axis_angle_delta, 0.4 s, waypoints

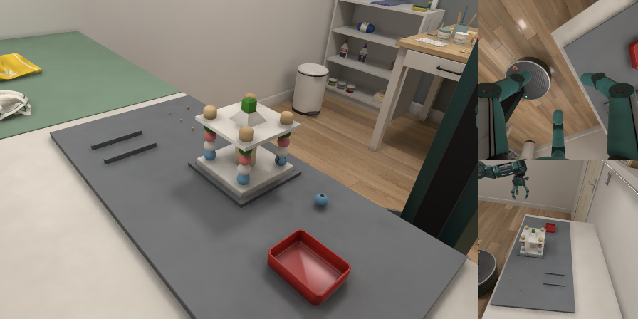R 399 338 210, 1 -1 -100, 79 -62 2, 86, tips 0 -56 153, 42 24 153, -42 24 153. Base. Camera 915 600 429, -30 -78 -56, -94 32 5

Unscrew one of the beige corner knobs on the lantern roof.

position: 0.8 -0.9 1.3; rotation: 0.09 0.12 -0.99 8.0; gripper: 5.2; thumb: 0.0 1.6 0.0; index: -1.6 -0.9 0.0; middle: 1.6 -0.9 0.0
